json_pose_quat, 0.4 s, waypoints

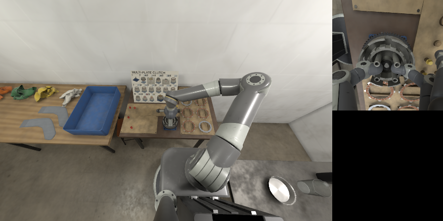R 441 137 75, 0 0 -100, 100 0 0, 16, tips 0 -22 158, 30 107 170, 0 17 160, -30 107 170. Camera 10 159 875, 55 1 -84, 3 -100 0
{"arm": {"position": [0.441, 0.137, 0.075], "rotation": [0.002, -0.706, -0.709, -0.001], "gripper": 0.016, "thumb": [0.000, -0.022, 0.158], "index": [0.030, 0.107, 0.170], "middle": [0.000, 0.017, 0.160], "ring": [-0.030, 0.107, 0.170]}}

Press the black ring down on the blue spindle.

{"arm": {"position": [0.441, 0.137, 0.081], "gripper": 0.001, "thumb": [0.000, -0.020, 0.157], "index": [0.030, 0.106, 0.171], "middle": [0.000, 0.014, 0.158], "ring": [-0.030, 0.106, 0.171]}}
